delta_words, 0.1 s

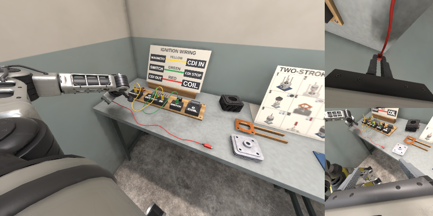R 321 135 -33, -38 64 67, 89 5 45, 110. L -310 362 505, -63 68 37, -38 14 -91, 12. Base. Head 35 40. Camera 446, 0 64 76, 100 0 0

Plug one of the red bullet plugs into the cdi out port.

R right 0 L right 20 up 32 near 1 tipaway 14 ccw 6 tipright 10 close 12 B500500500
